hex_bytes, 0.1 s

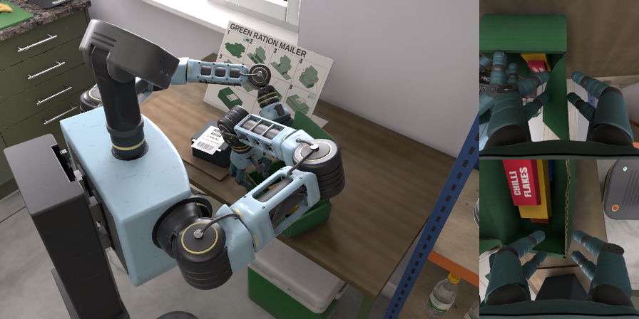R 49 882 896, 23 96 15, -83 28 -49, 40, tips 19 -28 131, 19 28 131, -19 28 131, -19 -29 132. L 147 836 961, 37 67 -65, 86 2 51, 30, tips 19 25 130, 19 -21 129, -19 -23 129, -19 21 129. Base. Camera 1815, 1 68 74, 100 -1 0

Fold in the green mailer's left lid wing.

800800800800800800A4F8008008008008008008008008008008008007F57FC815800800800C3F8007D17FE8008217FD80082D7FD8007DE7FE800800800
